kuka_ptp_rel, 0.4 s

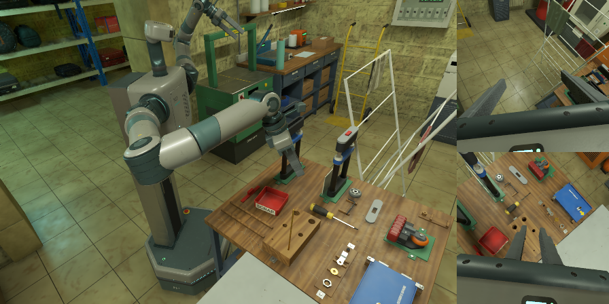R joints 109 60 -94 105 -91 78 34, 663 -354 1177, 42 10 -90, 21 -98 -1, 30. L joints 70 117 -8 125 -68 92 62, 301 528 1427, 74 14 -66, 46 -82 34, 128. Torso joints 753. Base. Camera 630 -1055 1709, -22 80 -56, 97 23 -7

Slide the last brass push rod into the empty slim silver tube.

R: PTP_REL {A1 -4.35, A2 5.21, A3 -0.02, A4 -2.49, A5 -1.36, A6 -3.48, A7 -6.95}
R: GRIP(32.5)
L: PTP_REL {A1 -0.06, A2 -0.04, A3 -0.02, A4 -0.01, A5 -0.06, A6 -0.03, A7 0.00}
